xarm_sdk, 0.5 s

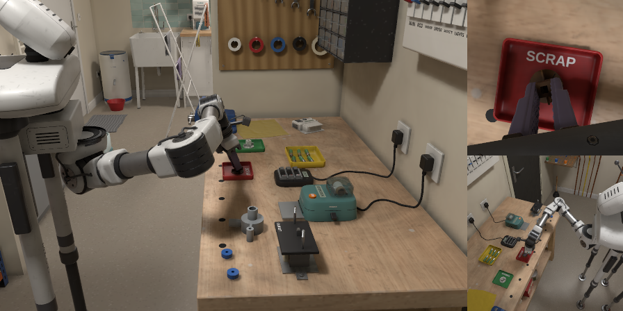R 688 145 32, 35 8 -93, 22 -98 0, 15. Base. Camera 424 -1111 597, 18 91 -38, 98 -20 -1
arm.set_servo_cartesian([688.0, 144.9, 32.2, 179.9, -21.1, 12.6])
arm.set_gripper_position(116)
base.move(0.0, 0.0, 0.0)

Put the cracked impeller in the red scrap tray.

arm.set_servo_cartesian([687.7, 144.6, 29.2, 179.9, -21.3, 12.5])
arm.set_gripper_position(248)
